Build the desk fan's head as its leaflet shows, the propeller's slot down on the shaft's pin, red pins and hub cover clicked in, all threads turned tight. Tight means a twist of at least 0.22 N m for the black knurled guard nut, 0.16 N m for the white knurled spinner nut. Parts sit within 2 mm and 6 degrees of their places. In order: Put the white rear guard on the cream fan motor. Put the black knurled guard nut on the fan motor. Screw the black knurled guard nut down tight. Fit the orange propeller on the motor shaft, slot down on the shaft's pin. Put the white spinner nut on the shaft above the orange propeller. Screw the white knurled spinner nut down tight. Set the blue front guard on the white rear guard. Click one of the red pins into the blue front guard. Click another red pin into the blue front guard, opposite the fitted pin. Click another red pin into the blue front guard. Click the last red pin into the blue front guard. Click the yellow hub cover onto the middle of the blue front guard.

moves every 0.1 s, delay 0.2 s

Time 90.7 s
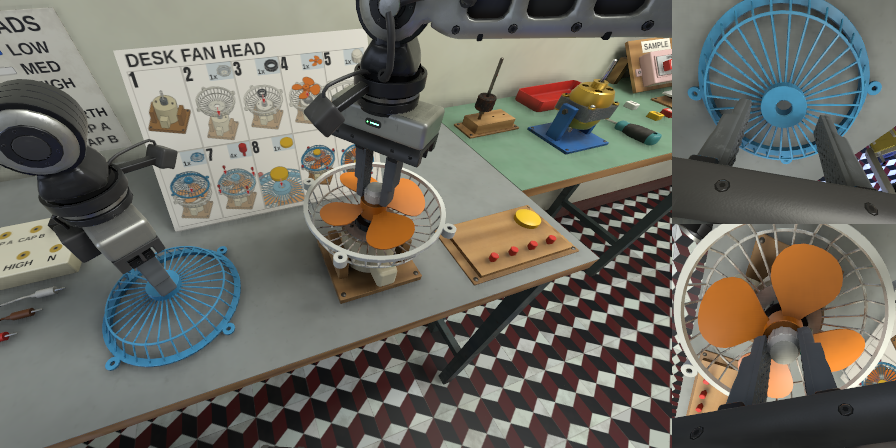C547 R511563326500600500419500559025e577503298 L436582307500600500575500434057e377512269 E502547

R500500500500517500500
hold
hold
R500500500500501500516
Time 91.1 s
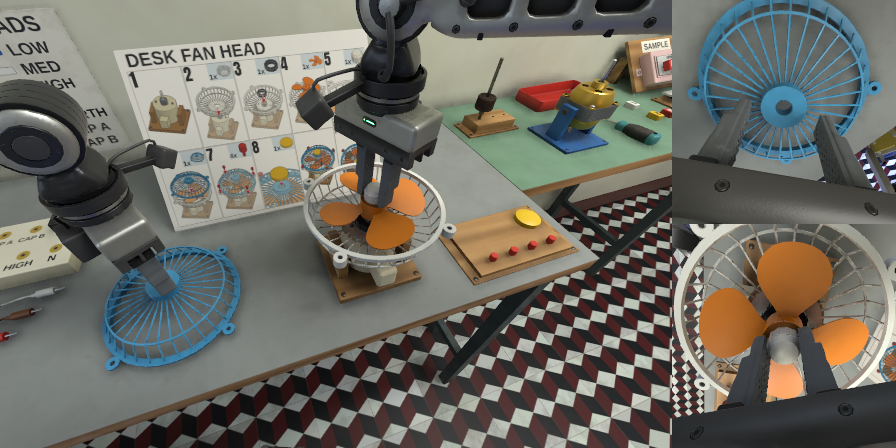C547 R511563326500600500432500574026e577502298 L436582307500600500575500434057e377512269 E502547

hold
hold
hold
hold
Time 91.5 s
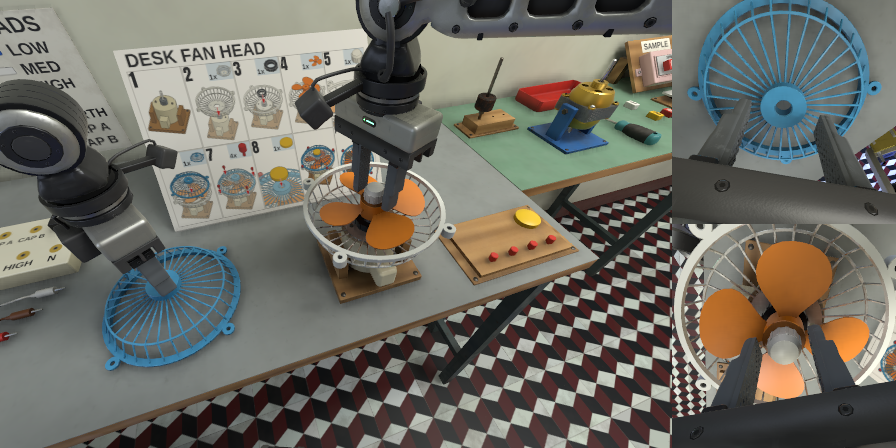C547 R511563326500600500433500574042e577502298 L436582307500600500575500434057e377512269 E502547

hold
R500492500 L500508500
R500484500 L500515500e500508503
R502480500 L500515500e501511504
R507482501500498500500 L500511500e498509501
R521487503500494500500 L500506500
